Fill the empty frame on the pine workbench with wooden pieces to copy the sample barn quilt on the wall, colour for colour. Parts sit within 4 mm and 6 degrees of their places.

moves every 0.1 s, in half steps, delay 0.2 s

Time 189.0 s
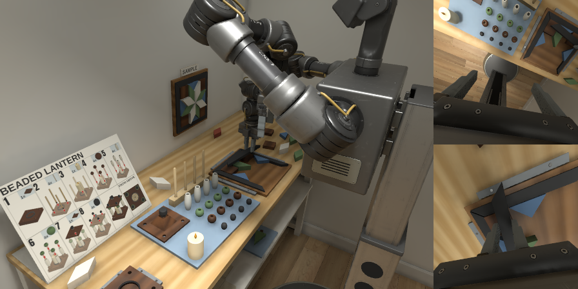C528 R549681574499600501576501435024e593585605 L544609484500600500538500592110e497520447

R588500416499488499500e500518497
R584500420499488499500e482506489
R575504428499488499500e467494484
R560506444499490499500
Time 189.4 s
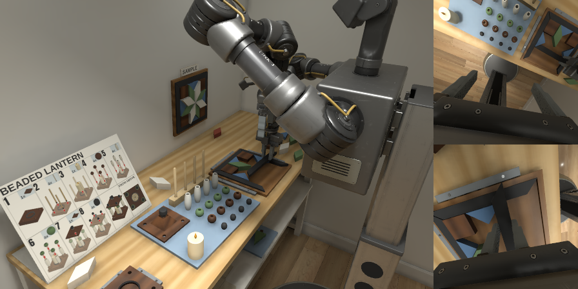C528 R568681556499600500581501442024e594587605 L544609484500600500538500592110e497520447

R540510461
R521516481
R507516493
hold
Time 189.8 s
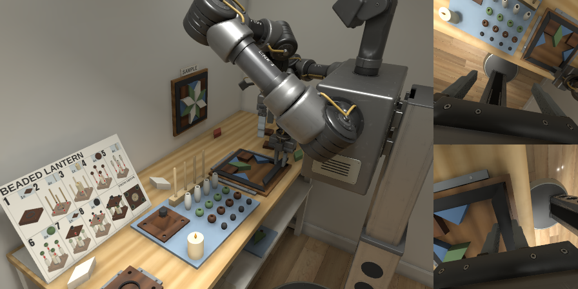C528 R577683548500600500584500446024e589589602 L544609484500600500538500592110e497520447

hold
hold
hold
hold
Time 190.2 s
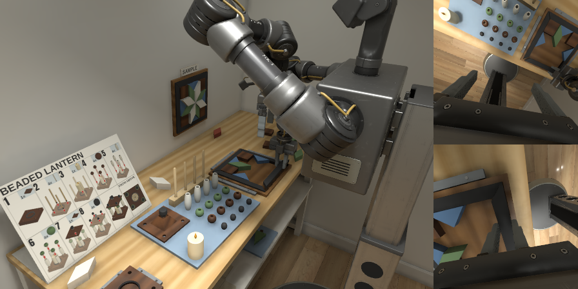C528 R577684548500600500584500445024e589590602 L544609484500600500538500592110e497520447

R499504501
R499510501
R499518501
R500522500
R500522500
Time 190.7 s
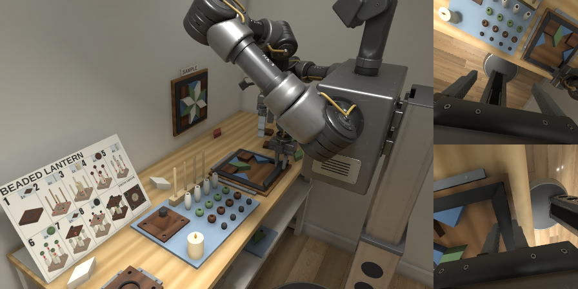C528 R577686548500600500584500445024e589592602 L544609484500600500538500592110e497520447

R501516499
R500510500
R500506500
hold
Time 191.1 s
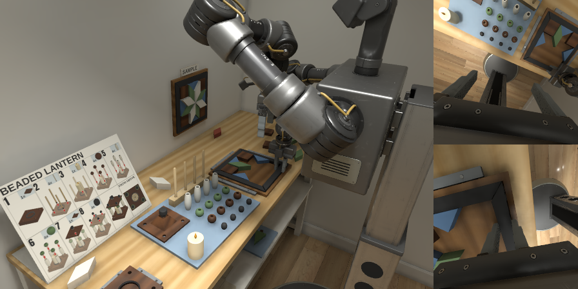C528 R577689548500600500584500445024e590595602 L544609484500600500538500592110e497520447

R503502497
hold
R501500499
hold
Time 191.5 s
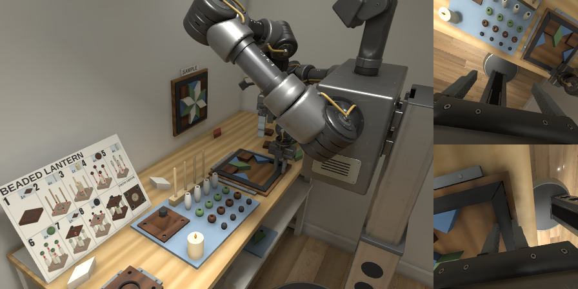C528 R577690548500600500584500445024e590595602 L544609484500600500538500592110e497520447

hold
R500500500500500500540
R500500500500500500540
R500500500500500500540
R500500500500500500540
R501500499500500500530
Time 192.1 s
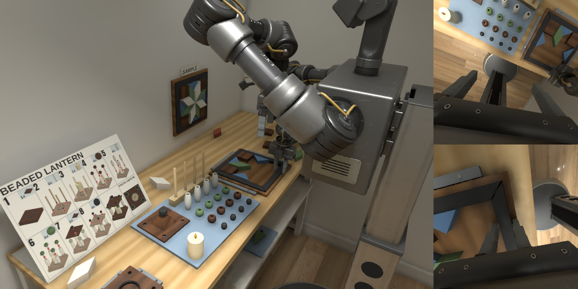C528 R577690548500600500584500445044e590595602 L544609484500600500538500592110e497520447

hold
hold
R500500500
R499490501
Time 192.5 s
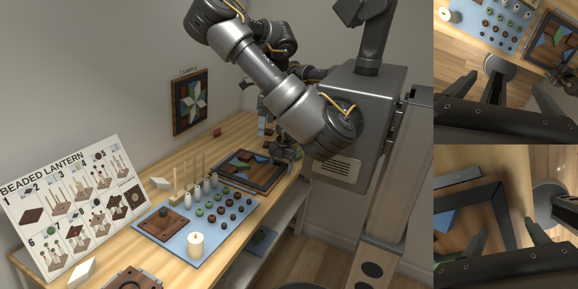C528 R577690548500600500584500445074e590596601 L544609484500600500538500592110e497520447

R500470503
R499458523500498500500
R498458554500494500500
R498470583500490500500
R499486605500488500500
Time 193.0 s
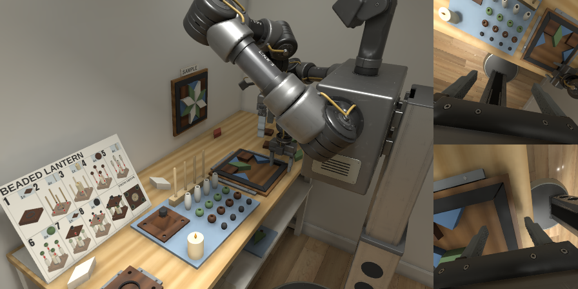C528 R577684551500600500584500446074e595589605 L544609484500600500538500592110e497520447

R498496616500488500500e599472537
R496498620501488501500e591474528
R497500617501488501500e577480519
R497500617500488500500
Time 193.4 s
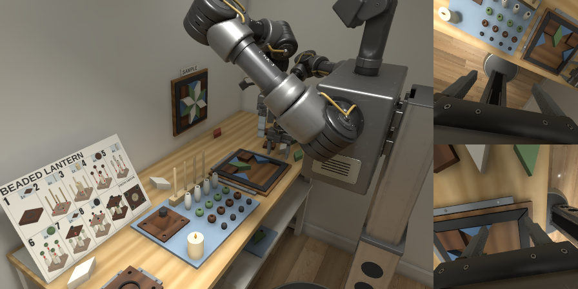C528 R576681573500600500588500453074e614583613 L544609484500600500538500592110e498520447

R498500613500488500500
R498498610501488501500
R498500595501490501500
R497500579503492500500
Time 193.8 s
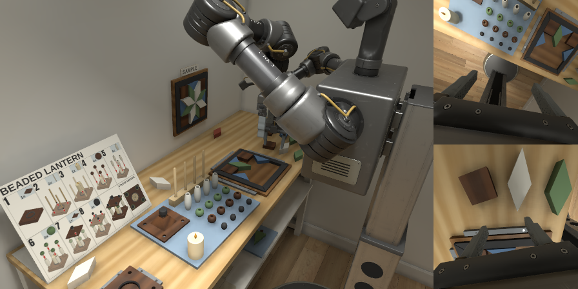C528 R576681597500600499592500461074e626581615 L544609484500600500538500592110e498520447

R496498555501494499500
R499498534500496500500
R499500517
R501500507
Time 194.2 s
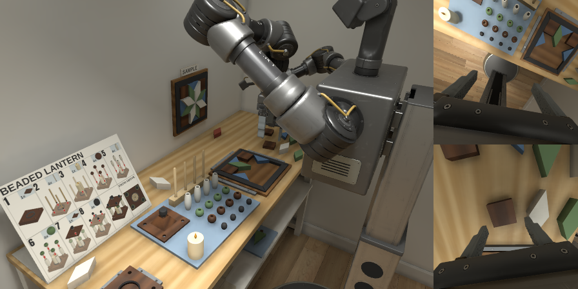C528 R575681611500600500594500466074e627580615 L544609484500600500538500592110e498520447

hold
hold
hold
hold
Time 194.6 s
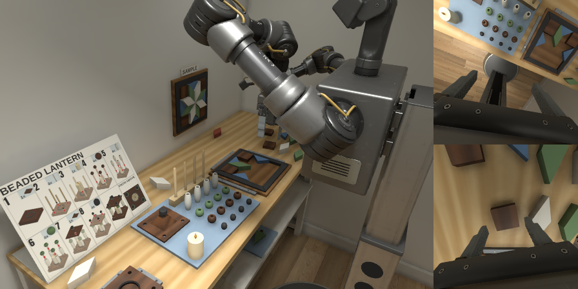C528 R576681613500600500594500467074e628580615 L544609484500600500538500592110e498520447

R500516500
R500534500e487510498
R500542500e482516498
R497534500
R500524500
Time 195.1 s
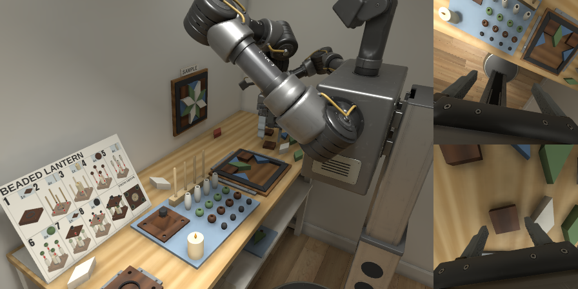C528 R576687613500600500594500467074e626582614 L544609484500600500538500592110e498520447

R501514499
hold
hold
hold
